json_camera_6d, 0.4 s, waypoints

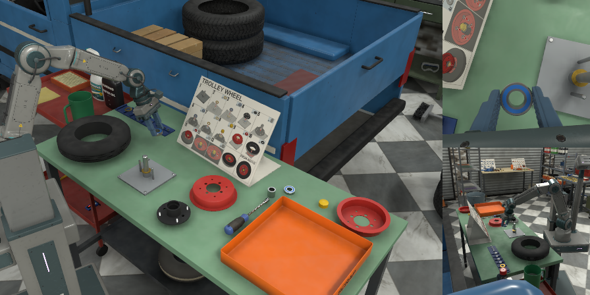R -251 -69 1717, 33 84 42, -39 53 -76, 40. Base. Camera 1939, 1 -82 -57
{"arm": {"position": [-0.251, -0.069, 1.717], "rotation": [0.860, -0.091, -0.502, -0.386, 0.528, -0.756], "gripper": 0.040}, "base": [0.000, 0.000, 0.000]}

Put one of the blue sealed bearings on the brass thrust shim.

{"arm": {"position": [-0.283, 0.006, 1.620], "rotation": [0.715, 0.045, -0.698, -0.644, 0.428, -0.633], "gripper": 0.036}, "base": [0.000, 0.000, 0.000]}
